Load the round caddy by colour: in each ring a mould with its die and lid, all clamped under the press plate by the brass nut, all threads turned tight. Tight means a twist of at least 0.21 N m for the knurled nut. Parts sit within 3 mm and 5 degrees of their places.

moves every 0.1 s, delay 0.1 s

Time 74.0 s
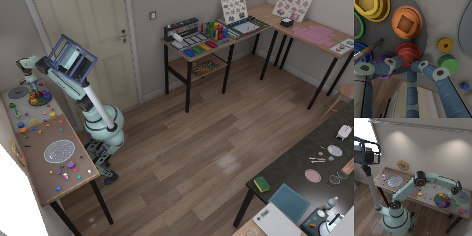C546 R203838662500600500447500585012t500471646i506501647m494501647e272750617

R499503501t500497500
R500504501t500497500
R500505500t500497500
R500504500t500497500
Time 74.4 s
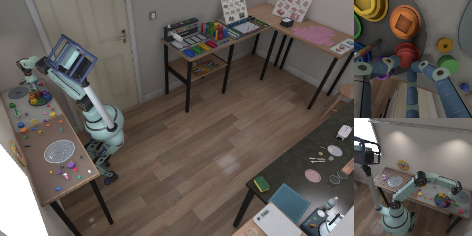C546 R202839662500600500447500585014t500467646i506501647m494501647e272750617

R500503500t500497500
R500502500t500496500
hold
Rt500496500
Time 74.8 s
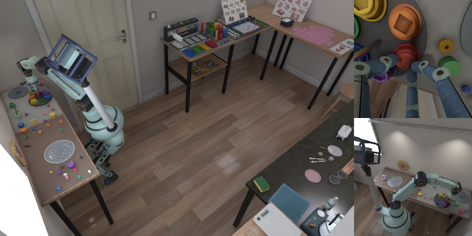C546 R202841662500600500447500585017t500463646i506501647m494501647e271751618

Rt500496500
R500500500t500496500
Rt500501501
Rt500501501
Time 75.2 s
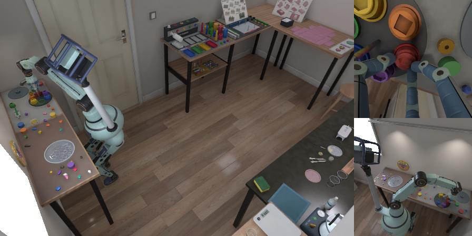C546 R202841662500600500447500585020t500458646i506501647m494501647e271751618

Rt500501501
Rt500501501
hold
Rt500502500
Rt500502500
Rt500503500
hold
Rt500502500
Rt500502500
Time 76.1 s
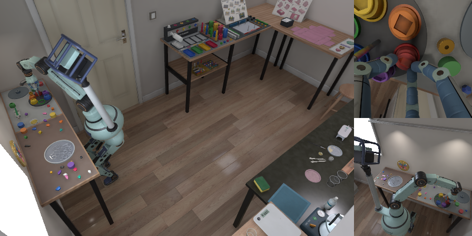C546 R202841662500600500447500585017t500463648i506501647m494501647e271751618

Rt500502500
Rt500502500
Rt500502500
Rt500502500
Rt500502500
Rt500503500
R500500499
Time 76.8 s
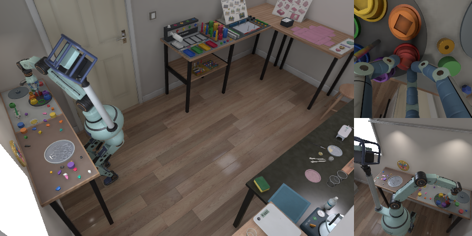C546 R202841662500600500447500585014t500467648i506501647m494501647e271751618

Rt500503500
Rt500503500
hold
Rt500504499
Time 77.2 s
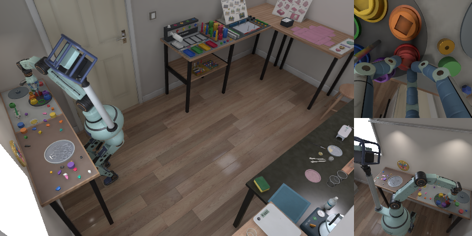C546 R202841662500600500447500585013t500470648i506501647m494501647e271751617

Rt500504499
Rt500504499
Rt500504499
R500501500
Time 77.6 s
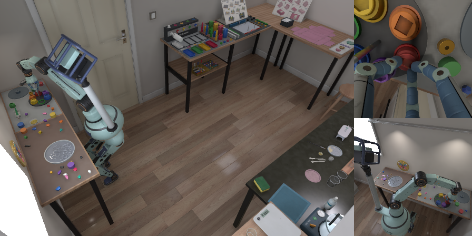C546 R202841662500600500447500585012t500471648i506502647m494502647e271751617

R501501500t500504499
R501501499
Rt500504499
Rt500504499
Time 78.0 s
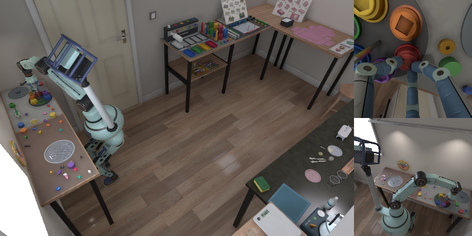C546 R203841661500600500447500585012t500472648i506502647m494502647e272750617

hold
Rt500504499
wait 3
R500501499
hold
Rt500504499
R500500500
R501499500
R500497500
R500495500
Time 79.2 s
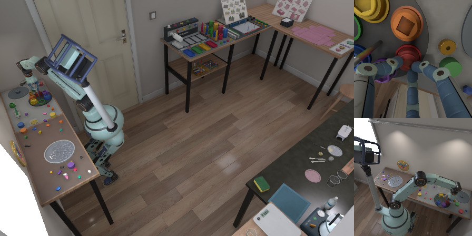C546 R203841661500600500447500585011t500473648i506503647m494503647e272750617

R500494500t500504499
R500495500
R500497500
R500498500
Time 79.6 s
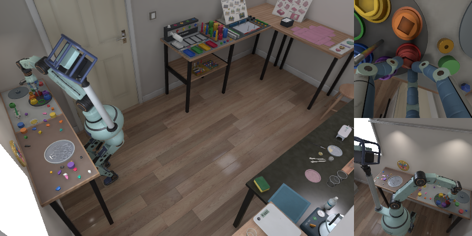C546 R203838661500600500447500585011t500473648i506503647m494503647e272750617

hold
hold
R500498506
R500496513
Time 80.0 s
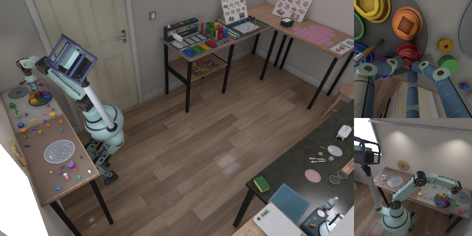C546 R203838661500600500447500585011t500473648i506503647m494503647e272750617

R500498522501500499500
R499503528502500496500
R499506528505500492500
R499508525508500489500
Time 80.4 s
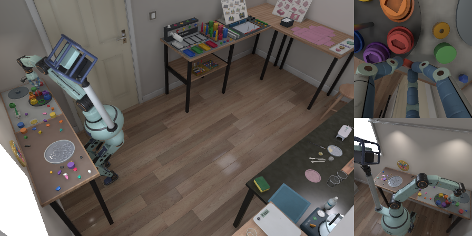C546 R203838671505600502447501585011t500473648i506503647m494503647e270753622

R498512521509500488500
R498516518508500488500
R498519513507500489500
R499519508506500492500
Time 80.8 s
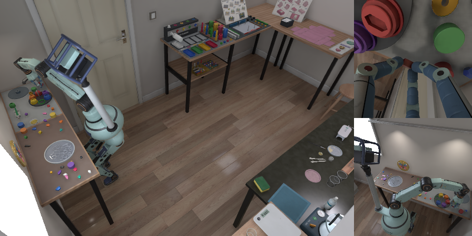C546 R203843681522597513447500585011t500473648i506503647m494503647e262765627

R500517504503500496500
R500513502
R500509501
R500504500
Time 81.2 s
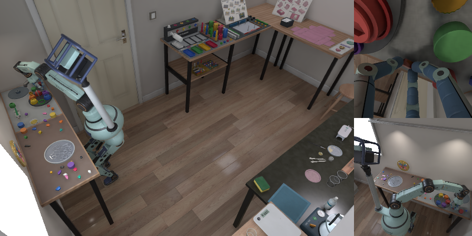C546 R203850683528595517447500585011t500473648i506503647m494503647e258771628

hold
R500501500
hold
hold
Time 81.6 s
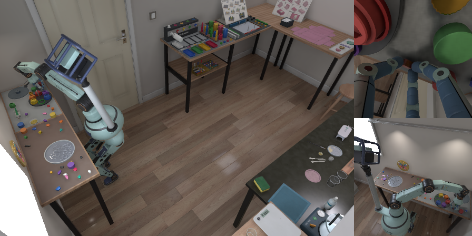C546 R203850682527595517447500585011t500473648i506503647m494503647e258771628

Rt500507498i507505499m493505499
Rt500500499i518511500m482511500
Rt500499499m482510500
R500500499t500496500
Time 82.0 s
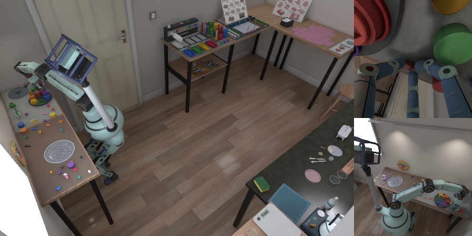C546 R203851682527595517447500585024t500475647i515508646m485509647e258771628

Ri508505500m494503500
Rt500499500
Ri506503501
R501500500
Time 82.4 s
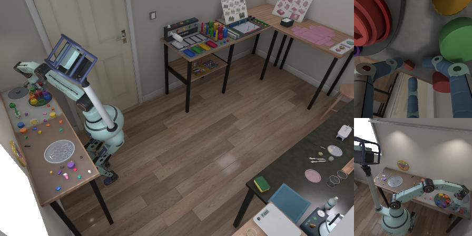C546 R203851682527595517447500585039t500472647i523513646m476514647e258771628

R501500499
R501498499i505502501
R501496498500501500500
R501494499500506503500i502501501
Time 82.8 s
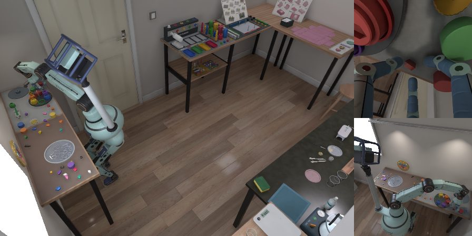C546 R203850682527595517447500585042t500472647i526515647m476514647e258770628

R501492499499510507500i498499500
R502491499498512509500i497498500
R502492500498513510500
R501495500498514509500
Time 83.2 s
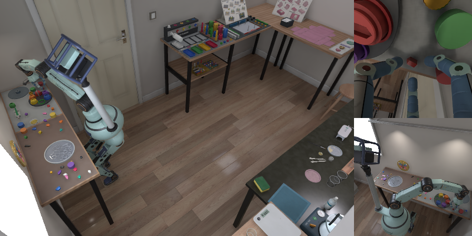C546 R204847681520597512460497592041t500472647i526515647m475514647e261766628

R501498499497514509500i499500500
R501500499497514509500
R502500499497513508500
R502499500496513508500
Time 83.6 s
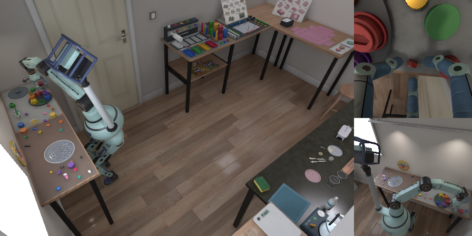C546 R204846680508600505481496598040t500472647i525514647m475514647e265761628

R501500500496513507500
R501500500497508504500
hold
R500500500
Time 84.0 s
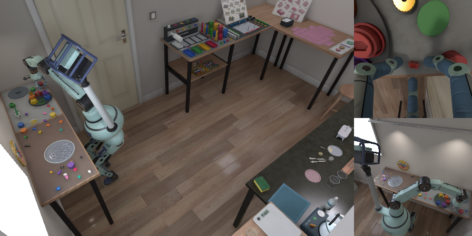C546 R204846680500600500496500600040t500472647i525514647m475514647e268758629

hold
R500501500500501500500t500505500i495497500m505498500
R501504502500508500500
R502508504500514500500t500505500i495497500m505497500
R502512503500513500500t500505500i495497500m505497500
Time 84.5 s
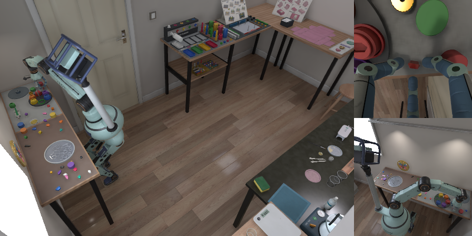C546 R204847681500600500501500600033t500476647i521512647m478513647e268758629

R502513502500508500500t500505500i495497500m505497500
R501510501t500505500i495497500m505497500
R500505500t500505500i495497500m505497500
Rt500505500i495497500m505497500
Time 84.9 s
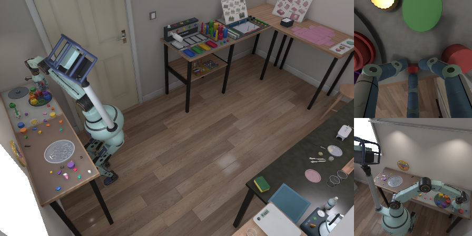C546 R205851682500600500514500599021t500482647i516509647m484509647e268760630

Rt500505500i495497500m505497500
Rt500501499i497498498m503498498
Rt500503498i495497497m505497497
hold
hold
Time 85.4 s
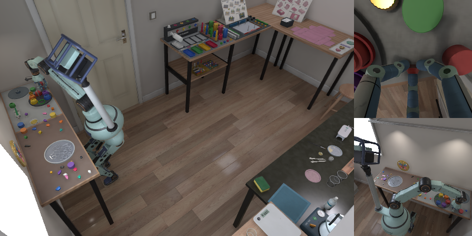C546 R205852682500600500514500599014t500484647i513507647m487507647e268760630

R500493500
R500484499500499500500
R500475492500496500500
R499470484500494500500
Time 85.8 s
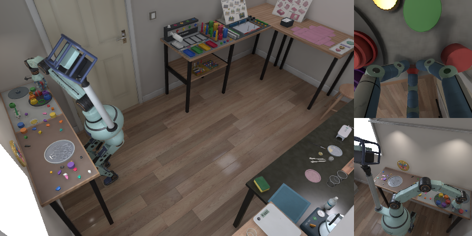C546 R205849681500600500513500599014t500485647i513507647m487507647e268759629

R499474472500492500500
R498482463500492500500
R498490463500493500500
R499494468500494500500
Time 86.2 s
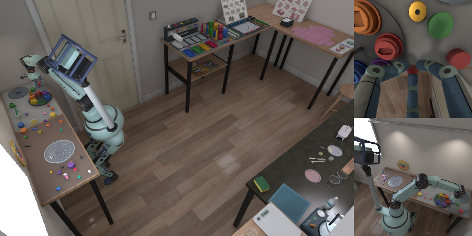C546 R204838670500600500503500600014t500485647i513507647m487507647e272752622

R499499477499495500500
R499502484499497500500
R500503492500498500500
R500502497
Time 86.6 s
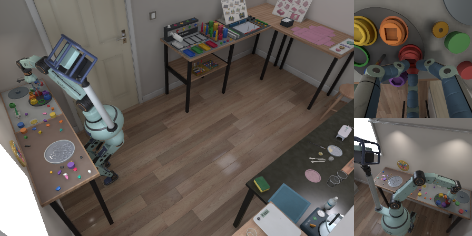C546 R204837659500600500495500600014t500485647i513507647m487507647e274748615

hold
R500501500
hold
hold
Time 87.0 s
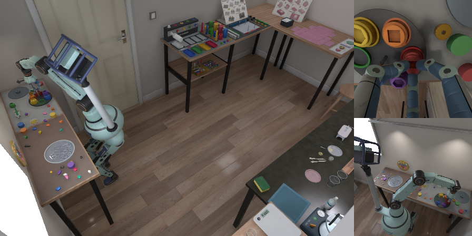C546 R204838659500600500494500600014t500485647i513507647m487507647e274748615

R500501500500498501500
R500504499500496502500
R500506499
R500506500500499501500
